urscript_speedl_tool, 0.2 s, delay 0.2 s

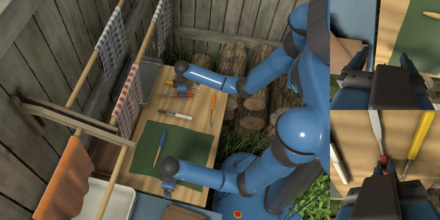R 26 1407 980, 0 100 0, 3 0 100, 17. L -35 1342 446, 0 100 0, 28 0 96, 94. Base. Camera 1423, -4 85 53, 100 5 0

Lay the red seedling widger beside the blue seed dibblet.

speedl(in_tool([0.002, -0.008, -0.078, 0.00, 0.00, -0.08]), a=5) # right
rq_move(254) # right
speedl(in_tool([0.000, 0.000, 0.000, 0.00, 0.00, 0.00]), a=5) # left
rq_move(0) # left
set_base([0.000, 0.000, 0.00])
